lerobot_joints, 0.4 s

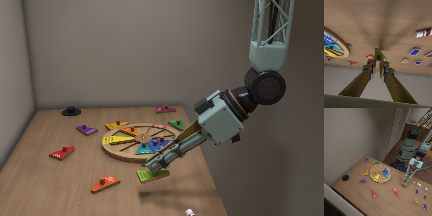R joints -60 41 138 25 -49 -1, 493 602 91, 62 46 -64, -59 80 0, 12. Torso joints 143. Base. Camera -56 1311 577, 56 -75 -35, -80 -60 0
{"j1.pos": -60.4, "j2.pos": 40.6, "j3.pos": 137.9, "j4.pos": 24.6, "j5.pos": -49.1, "j6.pos": -1.0, "grip.pos": 7, "t1.pos": 142.8, "forward.pos": 0.0, "left.pos": 0.0, "turn_left.pos": 0.0}

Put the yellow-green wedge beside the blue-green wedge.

{"j1.pos": -46.7, "j2.pos": 41.0, "j3.pos": 138.7, "j4.pos": 3.9, "j5.pos": -52.2, "j6.pos": 0.6, "grip.pos": 0, "t1.pos": 142.6, "forward.pos": 0.1, "left.pos": 0.0, "turn_left.pos": 0.0}
